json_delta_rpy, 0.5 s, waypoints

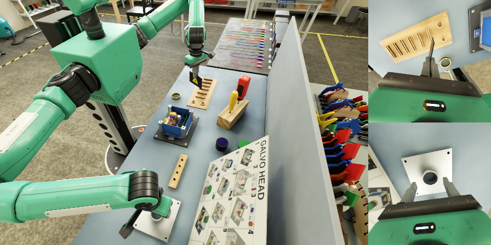R 516 -484 48, 0 1 -100, -100 0 0, 70. L 450 177 147, 0 0 -100, -51 -86 -1, 2. Base. Camera 669 -586 666, -24 61 -75, 94 33 -3

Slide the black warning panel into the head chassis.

{"right": {"position": {"x": 0.1, "y": -0.5, "z": -0.4}}, "left": {"position": {"x": -41.1, "y": -153.0, "z": 18.0}, "rotation": {"roll": 0.0, "pitch": 0.2, "yaw": -33.4}, "grip": 0.00}, "base": {"forward": 0.0, "left": 0.1, "turn_left": 0.0}}
